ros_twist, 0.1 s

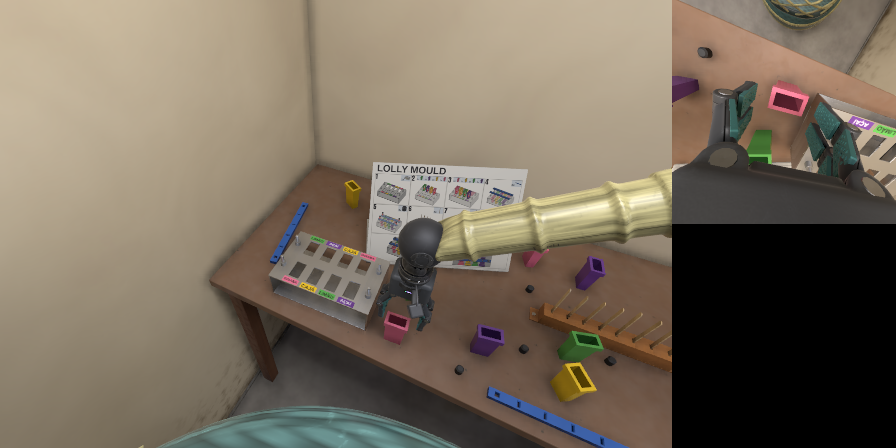R 527 28 131, 0 1 -100, 1 100 1, 75. Base. Camera 126 29 779, 66 26 -71, 37 -93 0

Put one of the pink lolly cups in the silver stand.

twist: {linear: {x: -0.007, y: 0.017, z: -0.066}, angular: {x: 0.00, y: 0.00, z: 0.00}}
gripper: {position: 0.072}
cmd_vel: {linear: {x: 0.000, y: 0.000}, angular: {z: 0.00}}
